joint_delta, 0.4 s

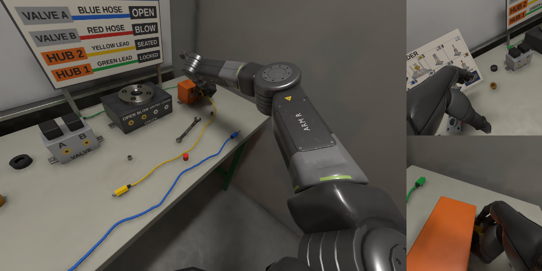R joints 112 34 -120 51 -109 71 -64, 719 -444 30, 32 2 -95, 7 -100 0, 3, tips 14 35 105, 18 62 108, 7 45 63, -10 43 56, -22 42 51. L joints 124 81 -72 123 -85 88 -120, 413 301 241, 5 -30 -95, -99 -17 0, 96, tips 15 12 123, 21 -106 124, 4 -106 125, -13 -107 122, -28 -104 102. Torso joints 172. Base. Head -33 36. Camera 155 -48 435, 56 -44 -70, -54 -84 10

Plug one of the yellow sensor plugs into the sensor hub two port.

R513511499521498508501511t501491502i499507498m500500504r500499502l500499501 L501501501501501501500500 E501500
